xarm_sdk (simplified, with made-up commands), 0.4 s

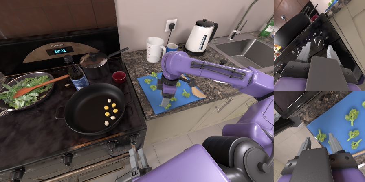R 365 -299 989, 0 1 -100, 87 -50 0, 61. L 238 -90 848, 99 -17 0, -11 -63 -77, 56. Base. Head -26 50. Camera 119 -34 1445, 58 -28 -77, -44 -90 0
right.set_servo_cartesian([364.5, -298.7, 989.0, -179.9, -0.5, 59.9])
right.set_gripper_position(548)
left.set_servo_cartesian([238.0, -90.1, 848.1, -90.1, -39.9, -99.7])
left.set_gripper_position(507)
base.move(0.0, 0.0, 0.0)
head.move(-25.9, 49.9)

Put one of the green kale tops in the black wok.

right.set_servo_cartesian([352.9, -324.4, 966.5, -179.9, -0.2, 63.8])
left.set_servo_cartesian([238.0, -89.7, 848.1, -90.1, -39.9, -99.7])
base.move(0.1, 0.0, 0.0)
head.move(-25.8, 49.9)
